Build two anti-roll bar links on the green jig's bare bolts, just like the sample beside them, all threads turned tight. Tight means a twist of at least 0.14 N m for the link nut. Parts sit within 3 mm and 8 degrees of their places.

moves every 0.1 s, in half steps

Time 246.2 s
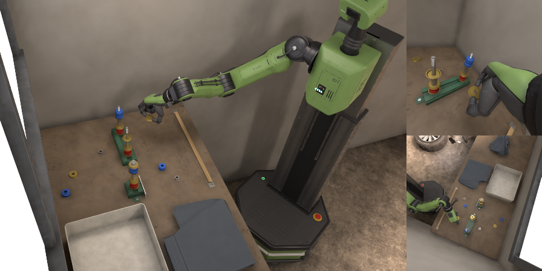C547 R478794541486598484417497555016t517525606i517568608m506543567r490541560e554778584

R407442520
R409450517497500500500
R415464514497496500500
R428484507497492500500
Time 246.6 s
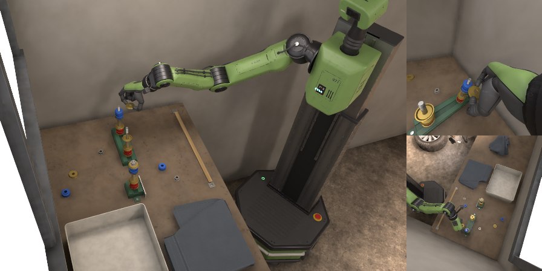C547 R459784544487598482417499556016t517525606i517568608m506543567r490541560e545765576

R443502500497490500500
R463512497499492499500
R479514496500494500500
R492510497
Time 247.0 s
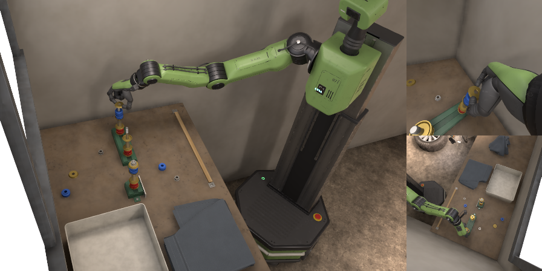C547 R451785544489597481414501552016t517525606i517568608m506543567r490541560e542758572

hold
hold
hold
R500502500501498501500
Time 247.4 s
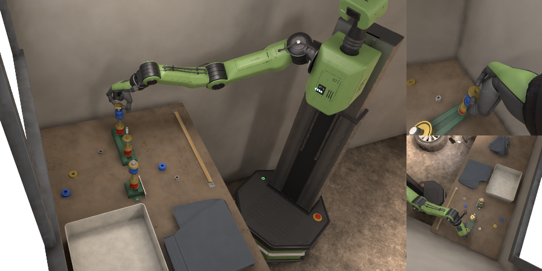C547 R450786544489597480414500551016t517525606i517568608m506543567r490541560e543758572

R499502501503498503500
R500504503501496504500
R501504501501496504500
R500506500
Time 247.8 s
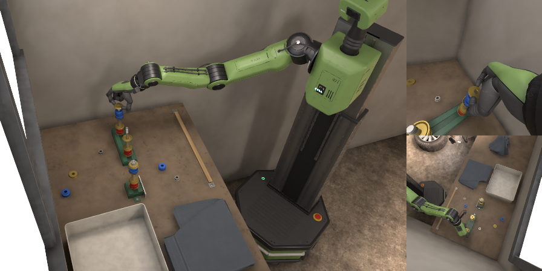C547 R450787544486597482413497549016t517525606i517568608m506543567r490541560e543760573

R500508500501498501500
R500514500
R501516499
R500512500
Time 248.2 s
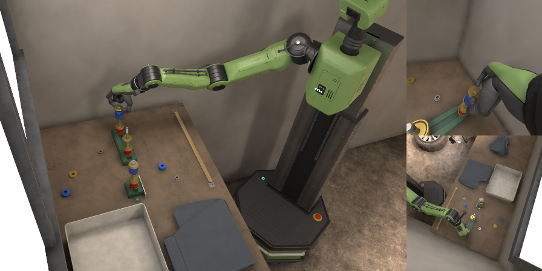C547 R450789544486597482412496548016t517525606i517568608m506543567r490541560e544761574

hold
hold
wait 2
R501500499499502501500
R501500499497504503500
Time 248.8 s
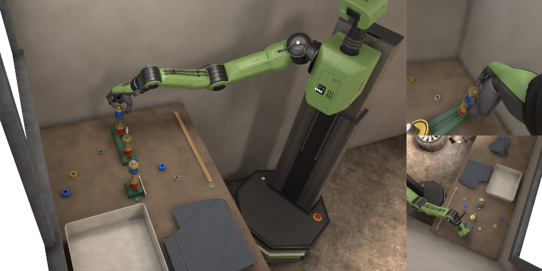C547 R450790544486597482413496549016t517525606i517568608m506543567r490541560e544761574

R501500501497504503500
R500500500497504503500
R500500500496504501500
R500500500496504501500
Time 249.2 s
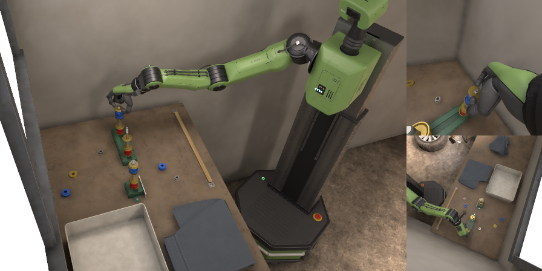C547 R450790544484597480414496551016t517525606i517567608m506543567r490541560e544762574

R501500499496504501500
R501502499497504503500
R501502499496506504500
R501502501494506503500
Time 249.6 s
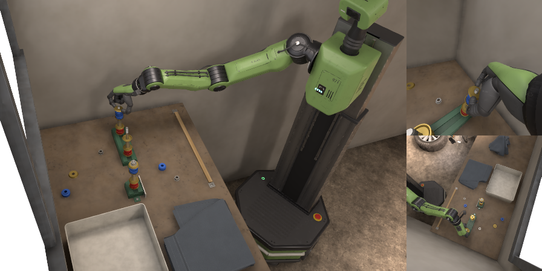C547 R450790544481596478416496554016t517525606i517567608m506543567r490541560e545763575

R500500500494506503500
R500502500496504504500
R500504500496504504500
R501504501496504501500
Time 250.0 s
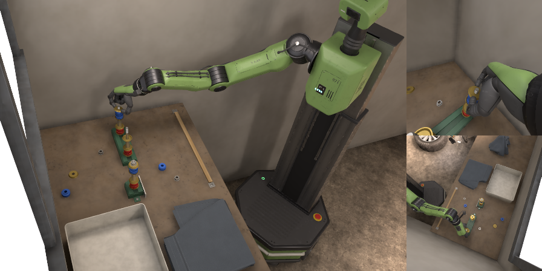C547 R450791544478594475418496557016t517525606i517567608m506543567r490541560e545765576

R500502500496504501500
R501502499497504503500
R501502499497502503500
hold
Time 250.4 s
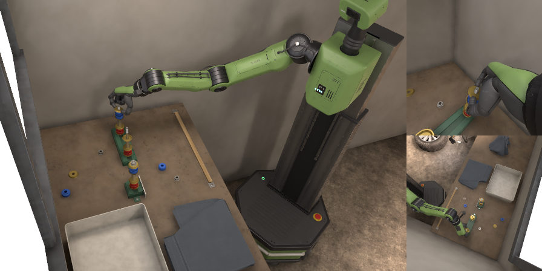C547 R450791544476593473420496559016t517525606i517567608m506543567r490541560e546765577

hold
Rt500502500i501495499
Rt500500504i500499505m500500501
Rt501492512i498512515m500500502r500500501
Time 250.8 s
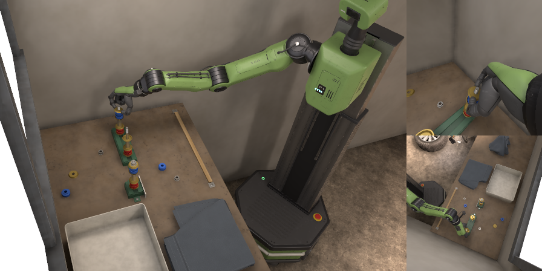C547 R450791544476593473420496560017t517524609i517567611m506543567r490541560e546765577

Rt497478517i496529517m500500505r500499503
Rt499468513i499536510m500500506r500499505
Rt499474505m500500505r500499505
Rt500485499
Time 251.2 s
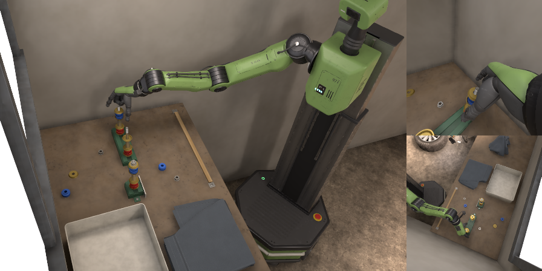C547 R450791544476593473420496559065t516493624i515604624m506543573r490540565e546765577

Rt499493498i500503499
Rt499496499
Ri500501500
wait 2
R501496501499502501500t500502501i500499501
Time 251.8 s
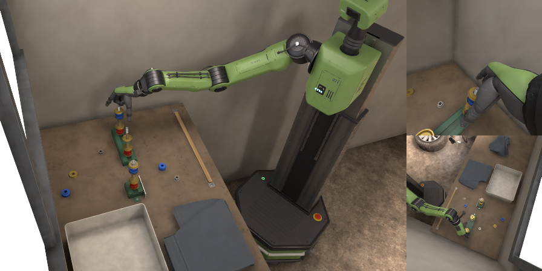C547 R450791544476593473420496560072t515488623i515606624m506543574r490540566e546765577

R500482506494508506500t500514502i499491502
R500464508489514508500t500516502i499488502
R501446504482520513500t501512501i500488501
R504438501477522517500t500507500
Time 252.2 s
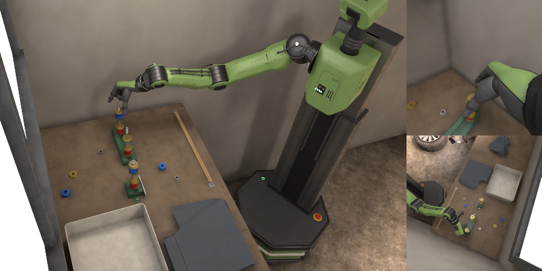C547 R450783545466588467427497568050t515502625i515591627m506543574r490540566e546765579

R507440499476520518500
R507450499479516515500i500495499
R504470499486510508500t500500498i500491500
Rt500507499i500490500
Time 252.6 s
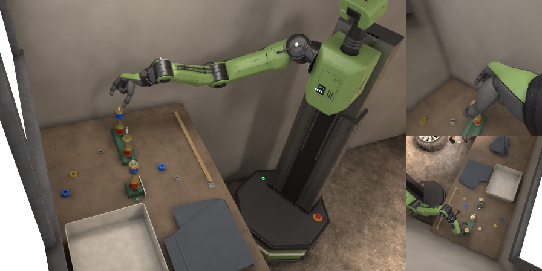C547 R450774545455580461435500576044t515505625i515584626m506543574r490540566e546766583

Rt500509500i500491500
R500500497500500500500t500510500i500496500
Rt500503500i500495499
Rt500499500i500499500
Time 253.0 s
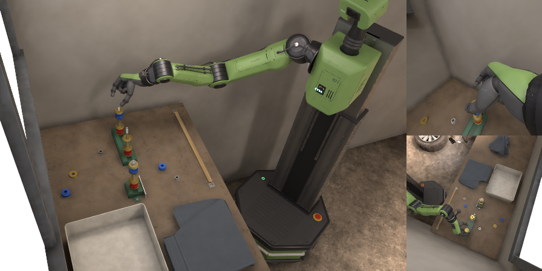C547 R450774544455580461435500576031t515514625i515577625m506543574r490540566e546766582

Rt500502500 B505500498
R500500500t501513498i501487498m500500499r500500499 B515500495
Rt500501500i500501500m500500501r500500501 B529500490
R496504496t500501500i500502500 B541499485
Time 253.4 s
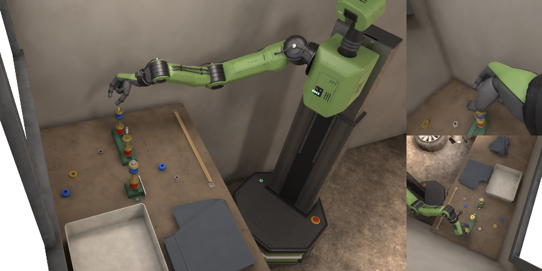C547 R445773543454580461436500577024t515519624i516572625m506543574r490540566e542766580

Rt499496501m500500501r500500501 B552499481
Rt500499500 B559499479
R499500501i500501500 B565499478
B566499476
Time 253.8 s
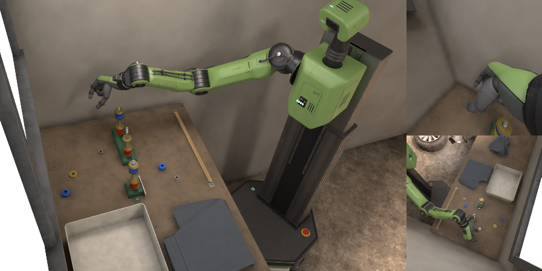C547 R427774537452580465441500581029t515517624i515577626m506543575r490540566e528766569

B566499477
B562499478
B556499479
B547499483
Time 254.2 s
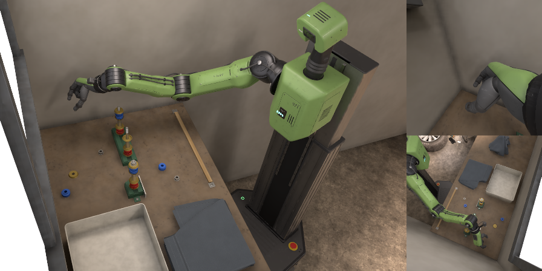C547 R409774533450580468446500584029t515516624i515577626m506543575r490540566e511765558

R504498501 B537499487
B524500492
B511500497
R504496501
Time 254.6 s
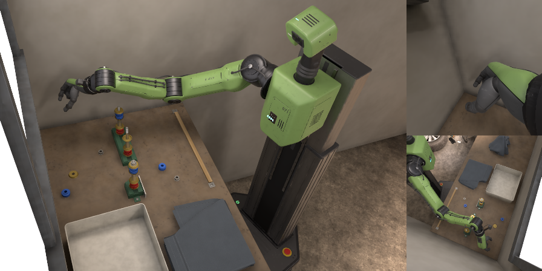C547 R402774532449580469448500585029t515516624i515577626m506543575r490540566e503766554

hold
hold
hold
hold
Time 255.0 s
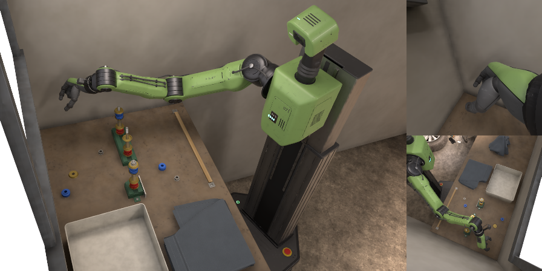C547 R403774532449580469448500585029t515516624i515577626m506543575r490540566e503766554

hold
hold
R501514479501494499500
R503532455501486496500
